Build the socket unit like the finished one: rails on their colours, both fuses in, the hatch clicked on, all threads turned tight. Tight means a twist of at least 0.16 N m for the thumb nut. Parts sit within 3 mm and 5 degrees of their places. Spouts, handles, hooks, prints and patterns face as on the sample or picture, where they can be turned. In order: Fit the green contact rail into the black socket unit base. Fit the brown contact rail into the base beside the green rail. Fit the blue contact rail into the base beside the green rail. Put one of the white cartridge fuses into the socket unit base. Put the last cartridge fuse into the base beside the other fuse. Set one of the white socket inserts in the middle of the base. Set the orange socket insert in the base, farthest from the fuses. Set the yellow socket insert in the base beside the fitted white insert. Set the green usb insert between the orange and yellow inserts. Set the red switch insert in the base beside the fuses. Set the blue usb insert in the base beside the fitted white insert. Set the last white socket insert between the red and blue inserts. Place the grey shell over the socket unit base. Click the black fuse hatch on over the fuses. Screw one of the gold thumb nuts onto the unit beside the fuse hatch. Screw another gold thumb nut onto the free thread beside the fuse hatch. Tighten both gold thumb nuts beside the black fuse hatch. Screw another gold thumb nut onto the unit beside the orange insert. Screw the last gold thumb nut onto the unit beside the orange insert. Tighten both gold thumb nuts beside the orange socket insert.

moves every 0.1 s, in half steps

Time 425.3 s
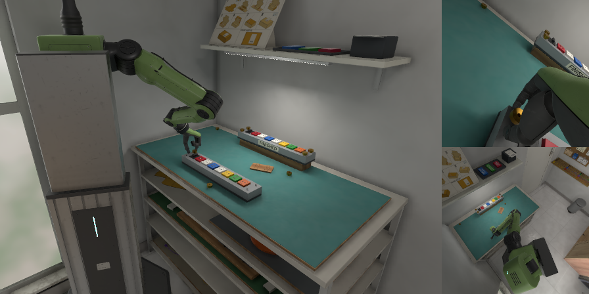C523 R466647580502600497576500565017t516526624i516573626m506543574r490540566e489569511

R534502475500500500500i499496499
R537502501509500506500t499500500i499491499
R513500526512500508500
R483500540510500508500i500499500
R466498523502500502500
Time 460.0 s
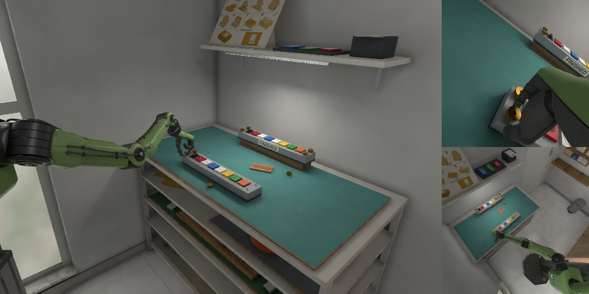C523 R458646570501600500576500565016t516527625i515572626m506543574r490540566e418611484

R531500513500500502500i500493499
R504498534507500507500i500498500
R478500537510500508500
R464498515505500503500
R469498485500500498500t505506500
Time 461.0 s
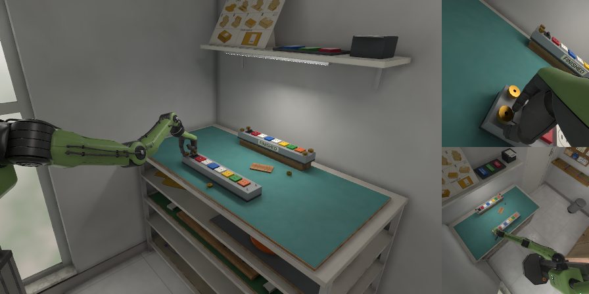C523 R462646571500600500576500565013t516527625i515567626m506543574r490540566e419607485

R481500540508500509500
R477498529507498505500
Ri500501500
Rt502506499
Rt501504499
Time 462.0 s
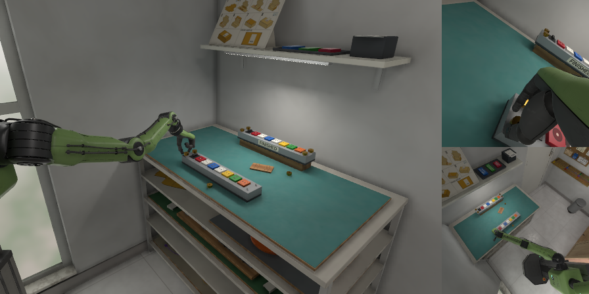C523 R457646574497600503576500565012t516529624i515567625m506543575r490540566e417607487

R509502460491500494500t499499500
R525502471491502496500t500497501
R521502494498500498500i500493499
R510500510502500502500i500495500
Ri500498500
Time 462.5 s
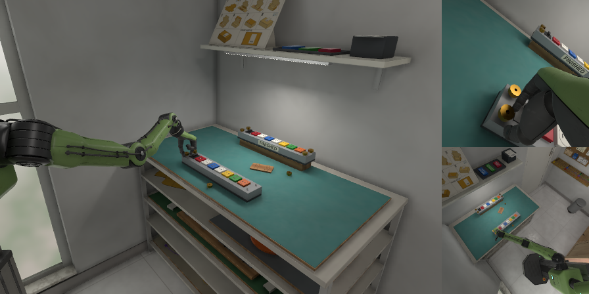C523 R461647570500600500576500565014t515526624i515567625m506543574r490540566e419609484

R499502504i499500500
R498500500i500501500
hold
hold
R509500504500498500500
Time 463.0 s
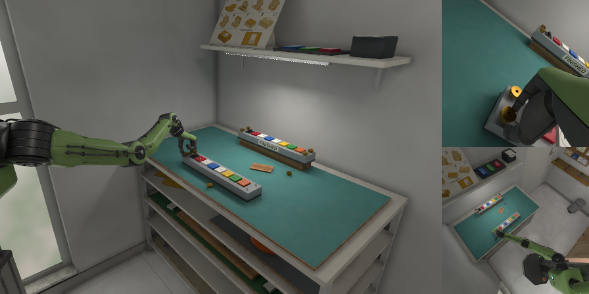C523 R460647571500600500576500565014t515526624i515567625m506543574r490540566e419609485

R514500512
R498498525505498503500
R476498533509500506500
R464498515505500503500
R471500485497500496500t503507499
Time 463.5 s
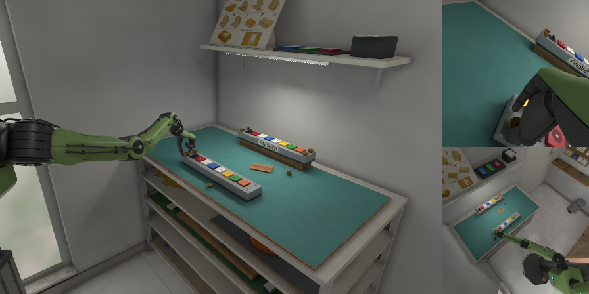C523 R457646575497600503575500566016t514524625i516567625m506543574r490540566e417605488

R495502464493500493500t501503500
R521500462493502493500t500501500
R536502483t500499500i499496499
R531500515500500502500i500493499
R505498536507500507500i500497500
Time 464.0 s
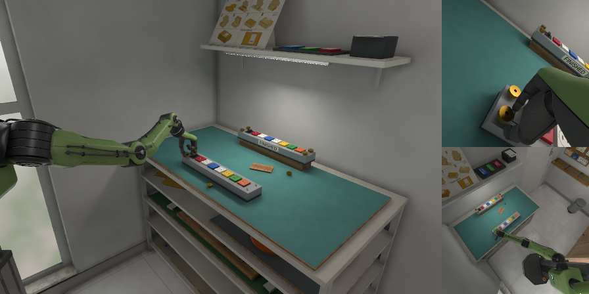C523 R462647571500600500576500565014t515526624i515568625m506543574r490540566e419607486

R476500537509500506500i500499500
R464498515505500503500
R469500485498500498500t504507499i500501500
R494502465493500493500t502503500
R521500462492500491500t500501500
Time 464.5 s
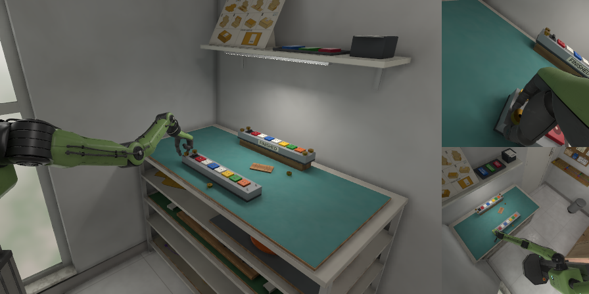C523 R456647572499600501575500566016t516527624i516571626m506543574r490540566e417610485

R538502483495502497500
R531500515500500502500i500493499
R505498536507500507500i500497500
R476500537509500506500i500499500
R464498515505500503500
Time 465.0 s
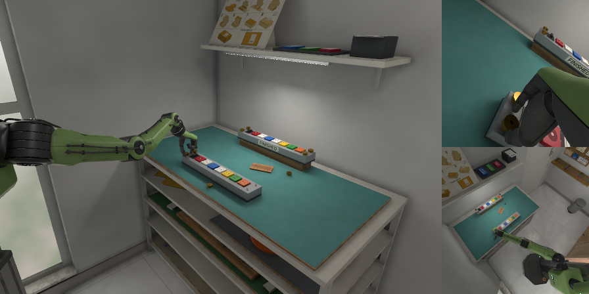C523 R460647575497600503576500565019t511521625i515566625m506543574r490540566e417604488

R469500485498500498500t505507500i500501500
R494502465493500493500t502503500
R521500462493500493500t501500500
R536500485t499499500
R531500515500500502500i499493499
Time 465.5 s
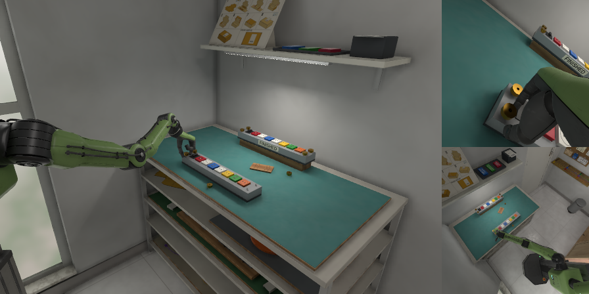C523 R460647570501600499576500565015t515527625i515569626m506543574r490540566e419610484

R504498534507500507500
R478500537509500506500i500499500
R466498514t504503500i500501500
R469500485500500498500t505507499i500501500
R494502465493500493500
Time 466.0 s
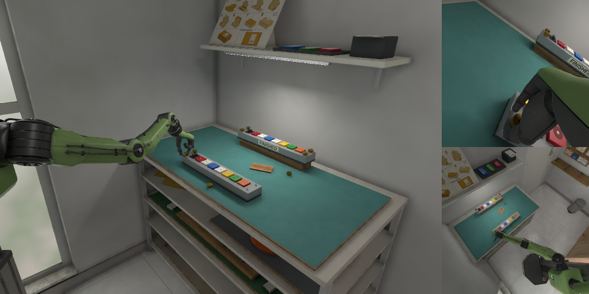C523 R456647574498600503576500565015t515526625i515567625m506543574r490540566e417609486

R521500462491500494500t500501500
R536500483
R531500515502500502500t499499500i500493499
R505498536507500507500i500497500
R478500537508500509500i500499500
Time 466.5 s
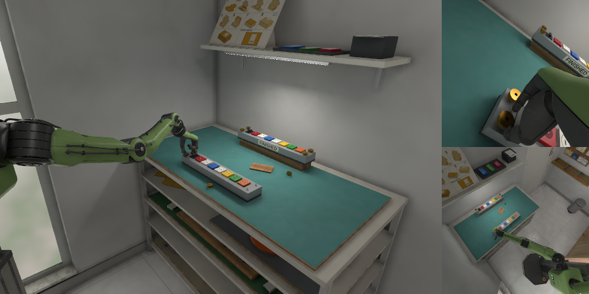C523 R462647573498600501576501565017t512523625i515567625m506543574r490540566e418605487

R464498515505500503500i500501500
R469500485499500496500t505507499
R494502465495500493500t502503500
R521498462493500493500t500501500
R536500483i500495499
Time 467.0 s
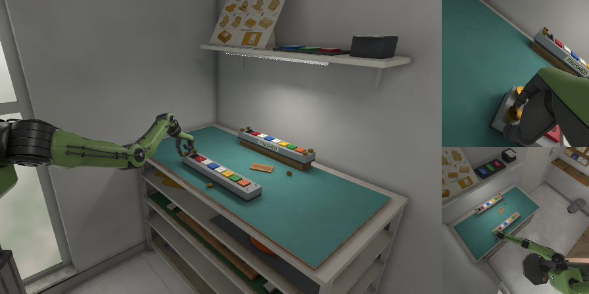C523 R458647570501600500576499566016t516527624i515573626m506543574r490540566e418611483

R531500515500500502500i500493499
R505498536507500507500i500498500
R478500537510500508500
R464500515505500503500t504503500
R469500485500500498500t505507500
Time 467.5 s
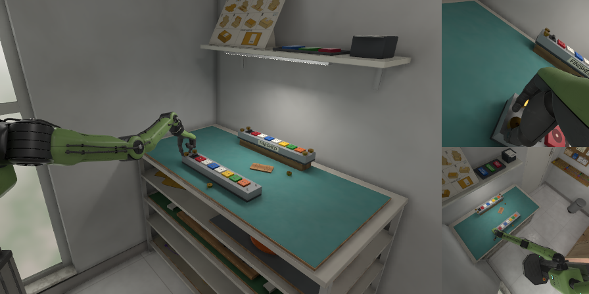C523 R458647575497600503576500566016t514524625i515567626m506543574r490540566e417605488

R494502465493500493500t502503500
R521498462493500493500t500501500
R536500483
R533500512500500502500i500493499
R504498534507500507500t500499500
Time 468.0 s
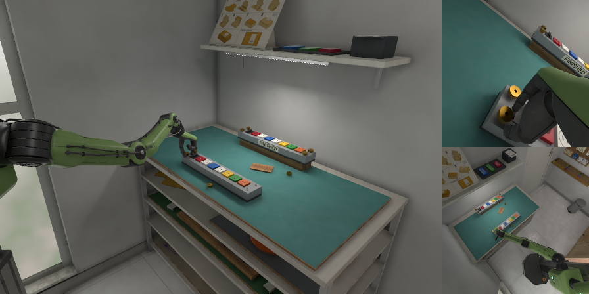C523 R462647571500600500576500565014t515527625i515568626m506543574r490540566e419607485

R476500537510500508500i500499500
R464500515505500503500
R467500488500500498500t507507499i500501500
R494502465493500493500
R522498463491500494500t500501500
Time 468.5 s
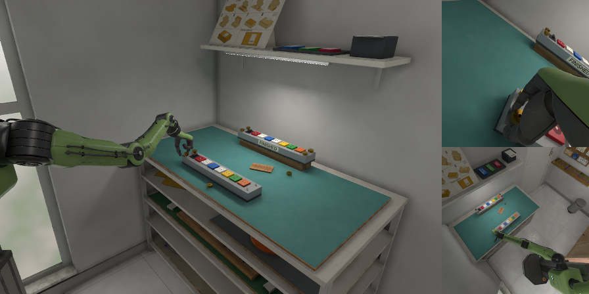C523 R456647572500600501575499566016t516527624i516571626m506543574r490540566e417611485

R536502485
R533500512502502502500i499493498
R506498531507500505500i500498499
R478500537507500507500
R464500515505500503500
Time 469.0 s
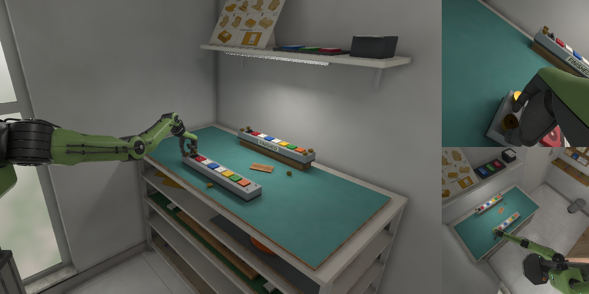C523 R460647574497600502576501565020t510520625i515566625m506543574r490540566e417604488

R467498488500500498500t506507499i500501501
R494502465493500493500t502503499
R522498463493500493500t500501500
R534502486t499499500
R531500513502500502500i500493498
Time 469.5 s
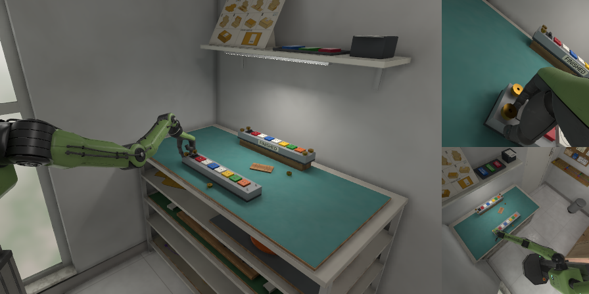C523 R459647570501600499576500565015t515527624i515571626m506543574r490540566e419610484

R506498533507500507500i500498499
R478500537507500507500
R466498514t503504500
R467500488500500498500t506507500
R494504465493500493500t502503500
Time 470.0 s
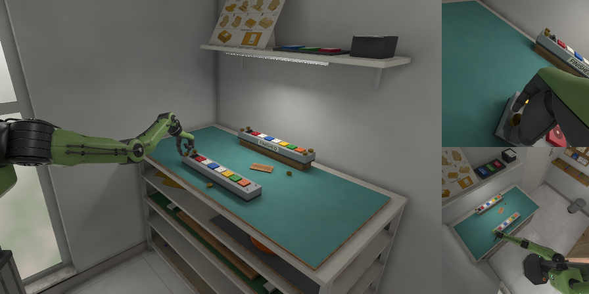C523 R456647574498600502576500565014t515526625i515567625m506543574r490540566e417609486

R519500462491500494500
R525500481t499500500
R519498503500502500500i500493500
R508496509i500495500
R501500504500500500500i500499500
